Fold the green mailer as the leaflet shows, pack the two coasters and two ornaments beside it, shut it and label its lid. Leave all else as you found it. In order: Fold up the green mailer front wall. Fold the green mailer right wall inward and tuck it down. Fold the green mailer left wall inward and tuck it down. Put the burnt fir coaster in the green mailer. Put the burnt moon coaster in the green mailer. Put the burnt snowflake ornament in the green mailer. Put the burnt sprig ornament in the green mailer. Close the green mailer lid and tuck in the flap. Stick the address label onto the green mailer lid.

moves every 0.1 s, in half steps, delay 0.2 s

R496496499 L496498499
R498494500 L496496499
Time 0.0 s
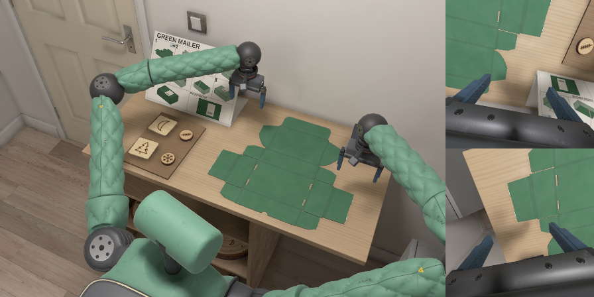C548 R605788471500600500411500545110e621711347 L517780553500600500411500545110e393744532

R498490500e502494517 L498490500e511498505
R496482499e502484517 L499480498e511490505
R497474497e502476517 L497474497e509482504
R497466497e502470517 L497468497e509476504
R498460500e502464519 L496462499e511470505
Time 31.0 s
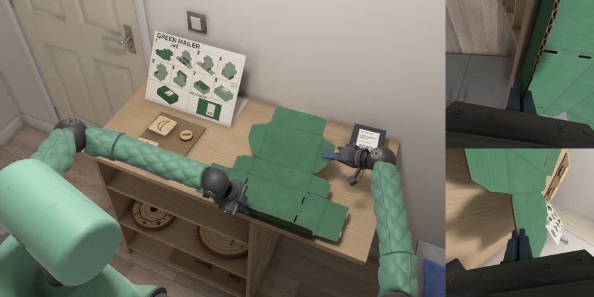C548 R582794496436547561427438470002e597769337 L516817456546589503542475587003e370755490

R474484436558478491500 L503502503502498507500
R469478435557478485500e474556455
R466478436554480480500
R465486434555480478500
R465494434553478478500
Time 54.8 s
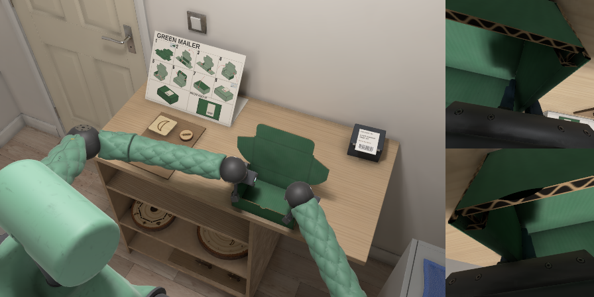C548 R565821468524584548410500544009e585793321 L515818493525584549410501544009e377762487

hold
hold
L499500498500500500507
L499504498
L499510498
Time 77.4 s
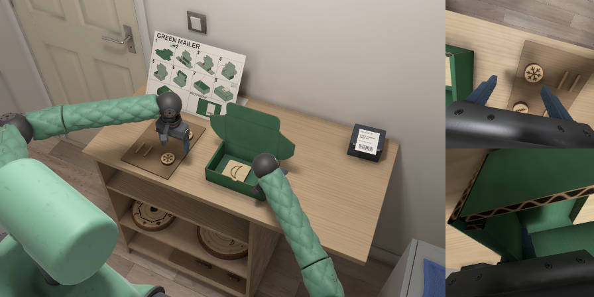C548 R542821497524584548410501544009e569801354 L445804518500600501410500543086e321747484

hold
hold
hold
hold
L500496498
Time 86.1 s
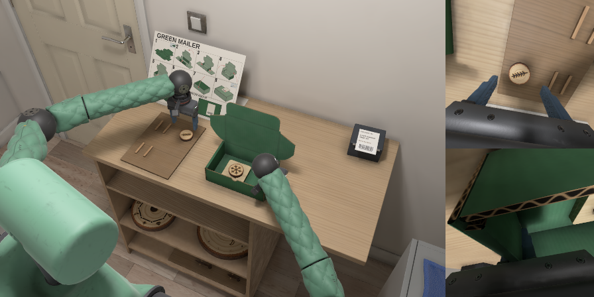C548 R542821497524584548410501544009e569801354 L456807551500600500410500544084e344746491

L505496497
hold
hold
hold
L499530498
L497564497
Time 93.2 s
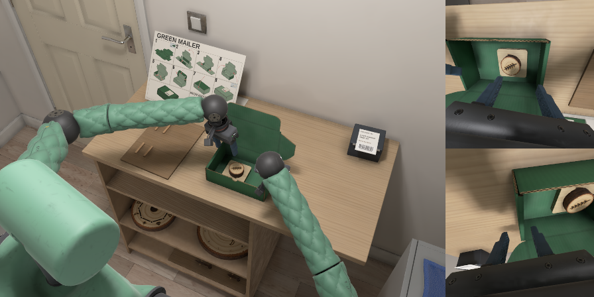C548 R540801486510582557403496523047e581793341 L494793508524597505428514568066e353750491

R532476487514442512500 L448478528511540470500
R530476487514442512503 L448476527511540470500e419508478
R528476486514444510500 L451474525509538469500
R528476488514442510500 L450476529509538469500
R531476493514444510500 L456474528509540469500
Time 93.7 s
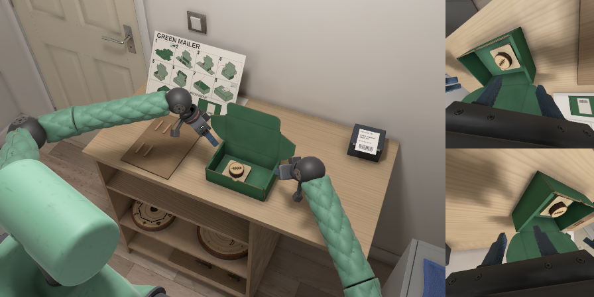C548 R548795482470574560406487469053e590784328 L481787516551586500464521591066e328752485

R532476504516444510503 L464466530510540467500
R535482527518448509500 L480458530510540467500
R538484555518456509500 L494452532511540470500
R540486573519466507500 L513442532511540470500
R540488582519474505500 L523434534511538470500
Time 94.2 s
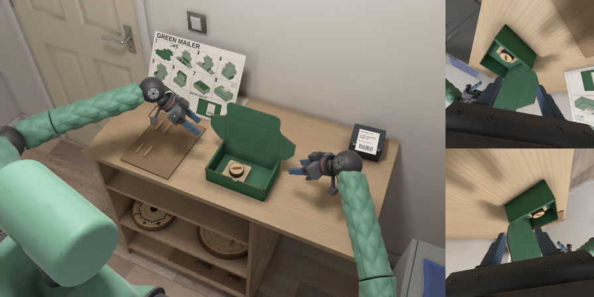C548 R558790486436561547435489425056e588783339 L472779524571568484506517598066e319757480

R541488584521476505500 L529430534512540468500e576518518
R536488579519478505500 L526434529509536471500e580512519
R521492548512486503500 L517456516507522481500e560508515
R505496514
hold
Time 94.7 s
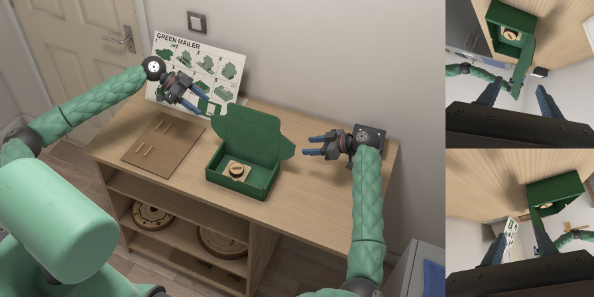C548 R569788508422549539456500410056e580780365 L479762534578550463542502591066e333760484

L498492493500500500500
hold
hold
hold
R500498500 L502500500
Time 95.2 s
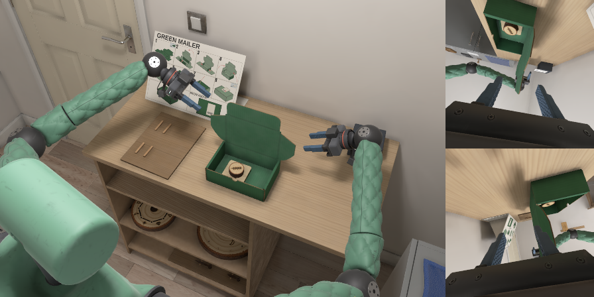C548 R569788508422549539456500410056e580780365 L478761533579549462543500590066e333760484

R500498500 L502500500
R500498498
hold
hold
L500498498
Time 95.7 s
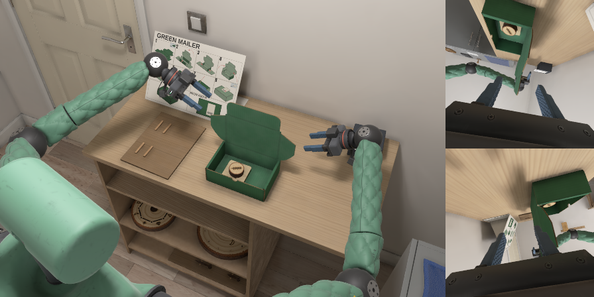C548 R569788509422549539456500410056e580780365 L479762534578549462543500590066e333760484

L505502495
R492498500 L533518481
R485498501 L564538466
R483498502 L580548460
R483498502 L580548458e569526502
R483500502 L578544459e567522502
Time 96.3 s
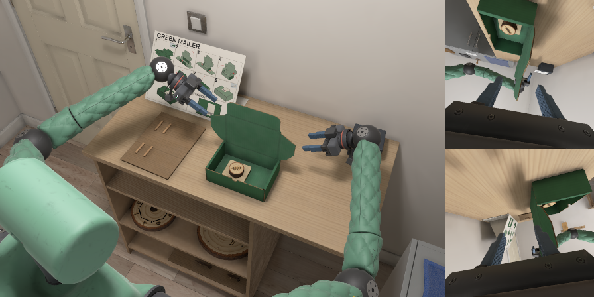C548 R567788509422549539456500410056e579781366 L489768530578549462543500590066e341765484

R481498502 L571542462502500500477
R481498502 L543524477
R481498502 L514504495500500500460
R481498502 L497496503500498500467
R483496502 L497496503500498500468
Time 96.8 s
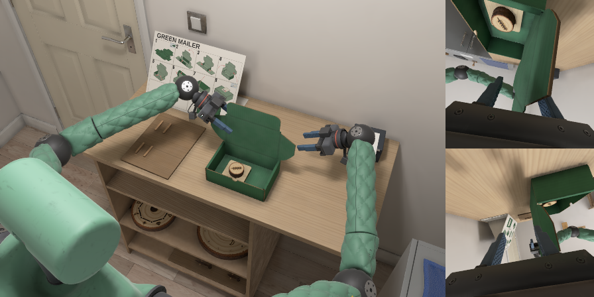C548 R563789510422549538456500410056e578782366 L506779522578550462544500590043e351769484

R489496502 L499496504
R493498496
R485498478
R471496460 L498496500
R459492457
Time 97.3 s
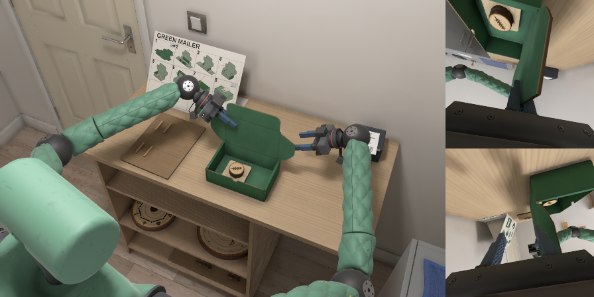C548 R560789510422549538456500410056e578784364 L506779523578550462543501590003e352769484

R448492467e499512485
R444492486
R438492501
R439490516
R443488523
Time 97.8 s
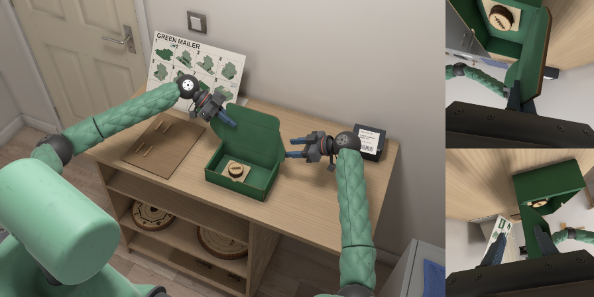C548 R548789502422549538456500410056e578788358 L506779523578549462543501590003e352769484

R447488530
R457490535500500500481
R472492520 L501496496
R487496503500500500463
R497496495
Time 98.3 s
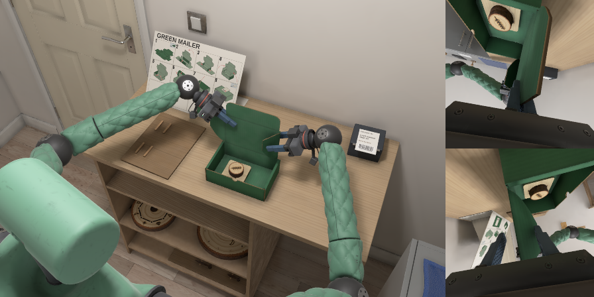C548 R535787510422549538456500410050e574788365 L506779523578550463543501590003e352769484

R497496495502502500480
R497496495
R497496497500500500500
hold
hold
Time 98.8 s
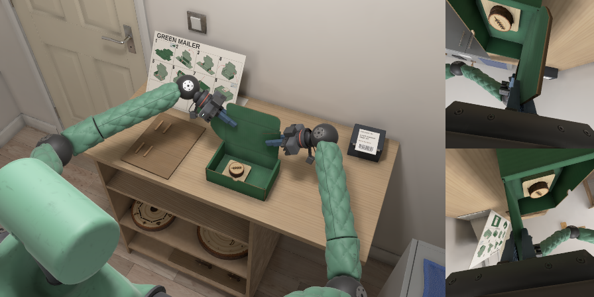C548 R533787509422549538457500410009e574789365 L506779523578550463543500590003e352769484

hold
L499496496500500500516
hold
hold
hold
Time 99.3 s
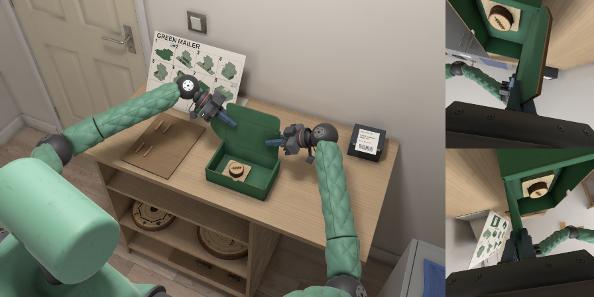C548 R533787509422549538457500410008e574789365 L506779523578550462543500590018e352769484

L498496500500500500519
hold
L499496498
hold
L499496498500500500518
hold
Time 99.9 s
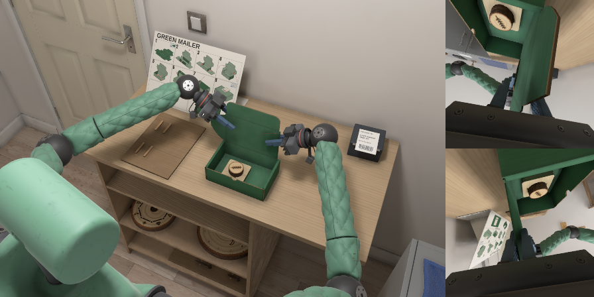C548 R533787509422549538457500410008e574789365 L506779523578550462543500590038e352769484

L499496498
hold
L492496500
L459494517
R499496498 L421490536e464494497
L403488544e453490497
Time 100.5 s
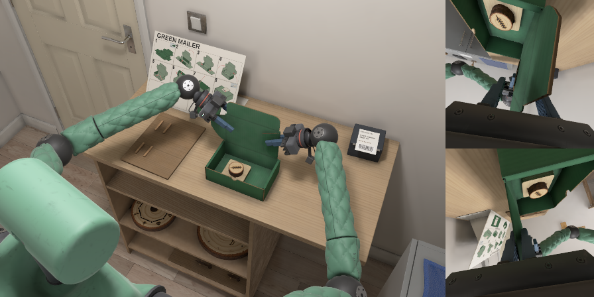C548 R533787509422549538457500410008e574789365 L505778523578550462543500590056e349769484

L405490545e460494494
L418500550e476496496
L437512557e498500500
L479532563e542506506
L523548559e580512511
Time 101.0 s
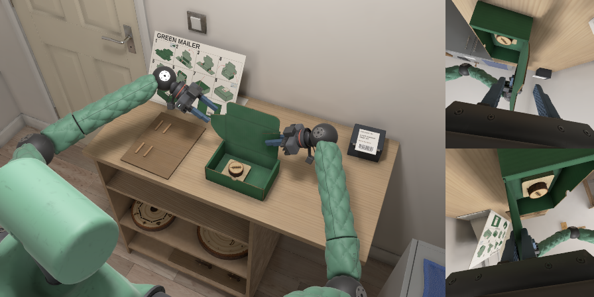C548 R533787509422549538456500410008e574789364 L481778537578550462543500590056e336766482

L549546528e584514510
L555532495e567514504
L540514464e535516498
L518502445e506516493
L503498437e492516492
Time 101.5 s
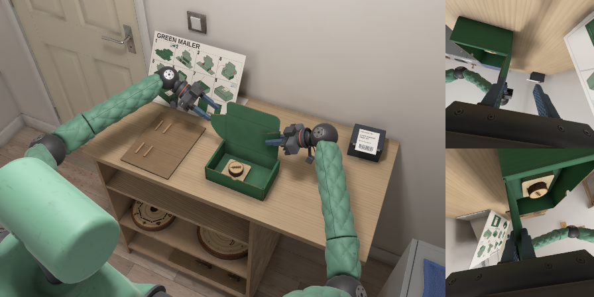C548 R533787509422549538457500410008e574789365 L488789545578549462543501590056e347769483

L503494437e492514492
R498498501 L519494441e507512496
L538492445e525508500
L550490455
L556490466
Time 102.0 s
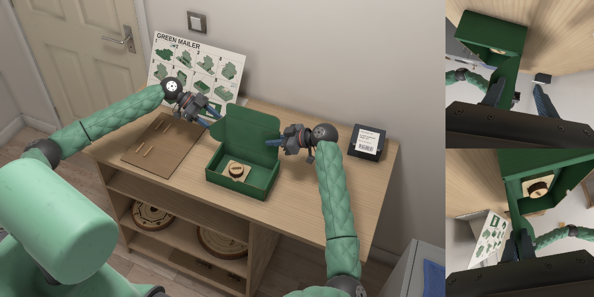C548 R533786509421549537457500409008e574789365 L492788530578550462543500590055e343772481

L559490475
L555490485500500500481
L533492490
L510494492500498498463
L497494495
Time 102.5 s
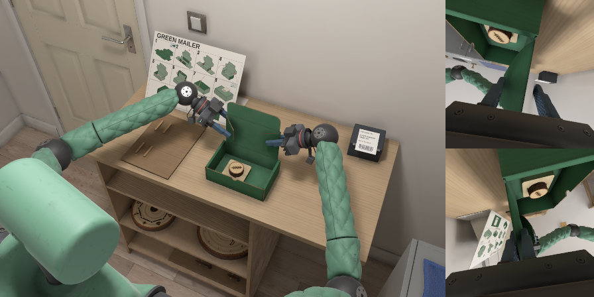C548 R534787509422549538456500410008e574789364 L506787523578550462544500590046e353772482

L495496495500500500480
L497496495
L499496496
hold
L501496496
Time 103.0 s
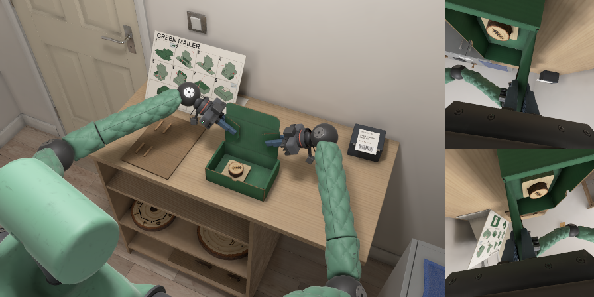C548 R533787509421549537457500410008e574789365 L506787522578549461544500590009e352773482

hold
hold
R491498486519504490500 L494498484519498490500e487508495
R484500473539504483500 L487500470538498480500
R479504466546502478500e499536444 L482504463544498478500
R482504471544502480500 L485504468542498479517
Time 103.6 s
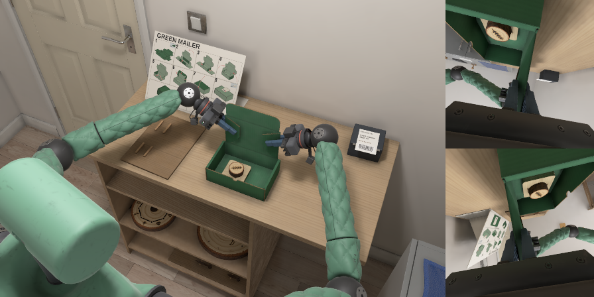C548 R533787507424549542457511410008e575792359 L505787520580549466544489589009e346774481

R490504483528502488500 L492504482526498486500
R495504495
hold
L496494501500500500503
L474468498500500500500
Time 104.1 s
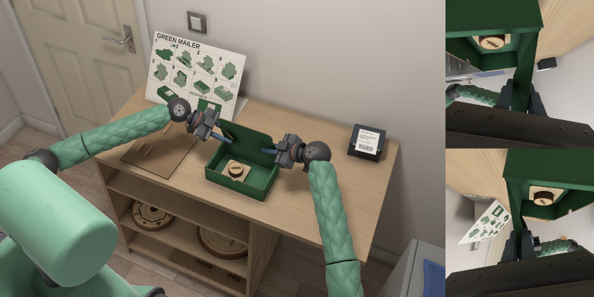C548 R530788502430546554460537416008e575796350 L503788515586546479540463584026e340778477

L451442498
L435432505501498502500
L432438508502496507500e456456510
L431442512505494512500
R499498498502500499500 L437448514506494516504
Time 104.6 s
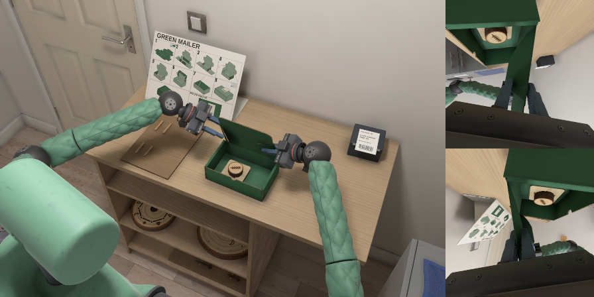C548 R530788502430546554460538417008e575796350 L492777516586547480540463584029e328770478

R498502493512500495500 L467452517511490531500
R495504486518502492500 L501454521513484546508
R499502487514502493500 L524460520513482555500
L537464515511482558503
L559478502502486558500
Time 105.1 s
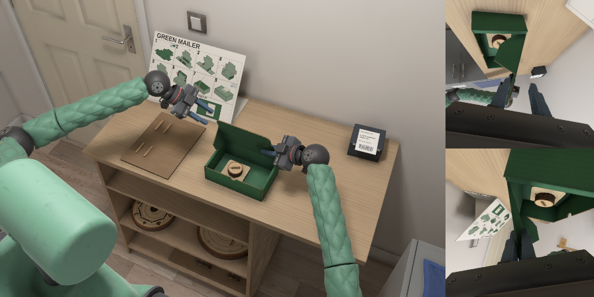C548 R529789501432544559461546420008e575799346 L483765521570571494541467585037e330750487

L579490486494492558503e673426542
R500498498 L591498475491494555500
L590500468490494549500
L582504450496496540500
L569510435503498530500
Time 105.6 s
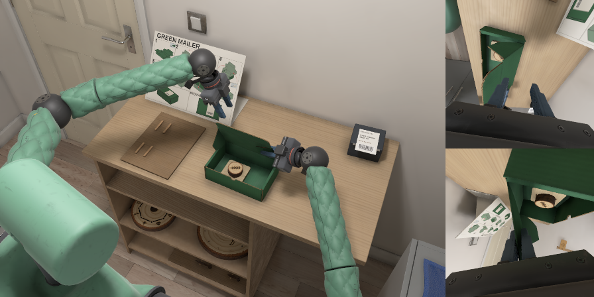C548 R529789501432544559461547420008e574799346 L502762520525597496544492589043e372731496

L561512428507498520500e602486488
L555512427506500516500e590490485
R497500497502500499500 L527512439504500509500
R497500495504500499500 L497514454
R495500497507500496500 L478520462
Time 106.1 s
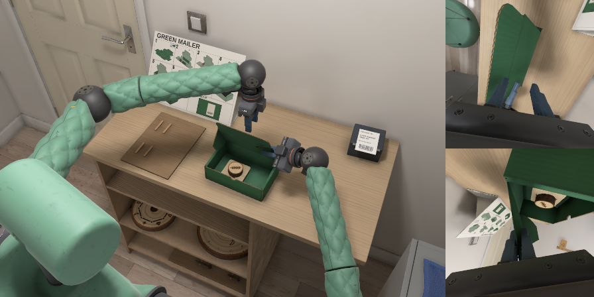C548 R529789501432543559461547421008e574799346 L521765503501600499543500590043e395726494

R493500496510500494500 L476530461500500500503
R495502495514502493500 L478540464500500500503
R498502491516502494500 L482550465
R498500491515502496500 L484552471
R496498491515502496500 L489550479500500500504e497532495
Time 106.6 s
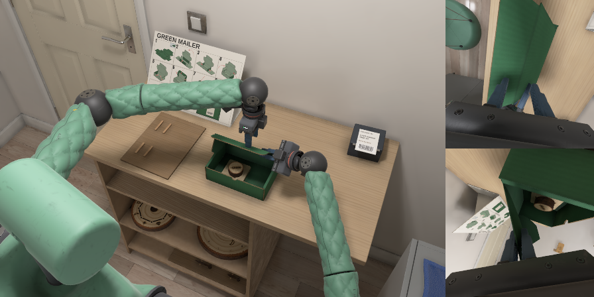C548 R528791499434541563465557426009e573802342 L517773493501600501543499590044e390732494

R494500490515502496500 L489548485512500493500e486522499
R494500490515502496500 L492544490526500486500
R494498492513500497500 L492534492537500482497
R493498494511500498500 L493526494542500479494
R495498495508500500500 L497520497535502482500
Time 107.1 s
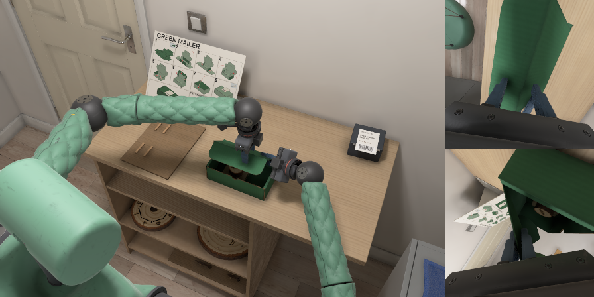C548 R527793496437536569470571436009e571806336 L515785489507599514542485589048e385736494

R495498495506500501500 L498512501526502486500
R497498497 L498508501516500492500
L498504501
hold
hold
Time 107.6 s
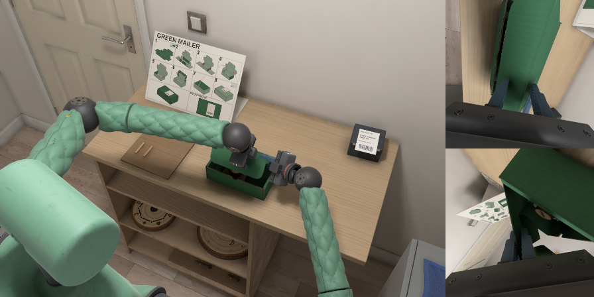C548 R527794496438533571471575441008e570807334 L515788488519591537539459582042e381738494

R495494497500500502518
hold
hold
hold
R499498498500498500513
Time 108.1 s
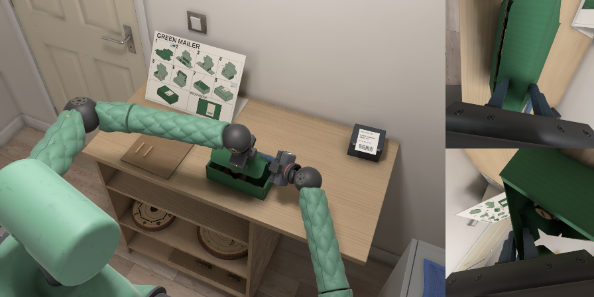C548 R527793496438533572471575441027e570807334 L515788488519591537539458582042e381738494

R515492481
R534484461500500500506
R553480449
R566480448496500499494
R569478471479504493500
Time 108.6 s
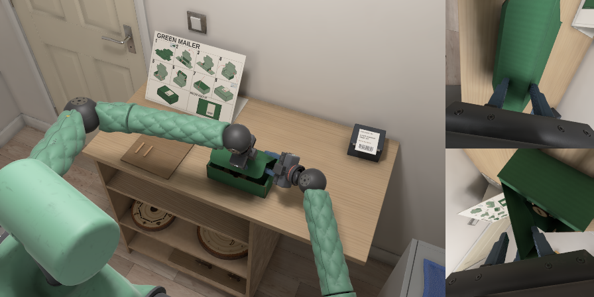C548 R532792490438533571471575440046e574805327 L515788488519591537539458582042e381738494

R559478502461510484488
R546480523447512479500
R531486532442514478492
R519494540442514478500
R510504542442514478493
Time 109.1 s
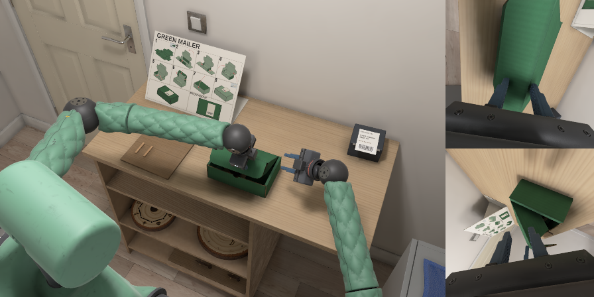C548 R548788489448560561474556422026e587786337 L515788488519591537539459582042e381738494

R497518545444514476500
R488528549442514476491
R481538551444512478500
R479542554444512478491
R472548555444514476500
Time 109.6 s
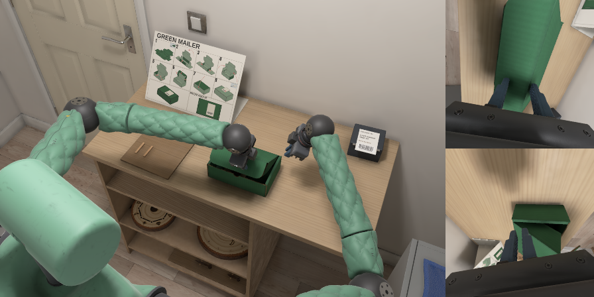C548 R550793501470593523469514406009e583770370 L515788488519591537539458582042e381738494

R466550554446514477500
R458558539459510484500
R450562519478504490500
R452554495491502496500
R457538481
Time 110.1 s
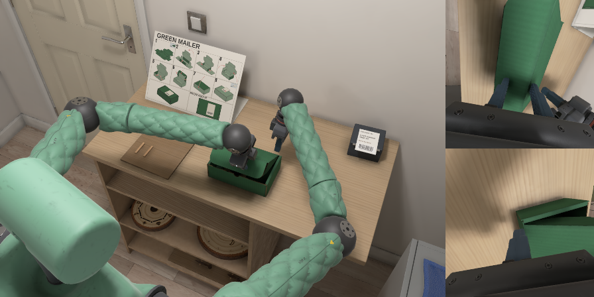C548 R541808515487597481458477412000e563764399 L515788489519591537539459582042e381738494

R472526481
R484516488
hold
hold
R493506496
